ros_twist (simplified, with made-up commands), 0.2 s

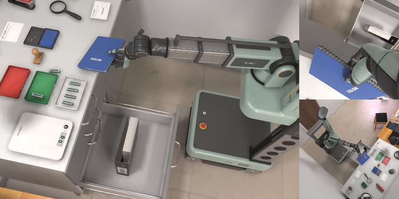R 784 95 952, 91 -21 -34, -34 7 -94, 7, tips 16 33 124, 21 55 126, 4 55 124, -12 54 120. Camera 527 836 2037, 3 -45 -89, -98 -19 6

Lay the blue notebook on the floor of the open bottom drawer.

twist: {linear: {x: -0.177, y: 0.045, z: 0.053}, angular: {x: 0.00, y: 0.07, z: 0.03}}
gripper: {position: 0.000}
thumb: {thumb_x: 0.000, thumb_y: 0.000, thumb_z: 0.000}
index: {index_x: 0.000, index_y: 0.000, index_z: 0.000}
middle: {middle_x: 0.000, middle_y: 0.000, middle_z: 0.000}
ring: {ring_x: 0.000, ring_y: 0.000, ring_z: 0.000}
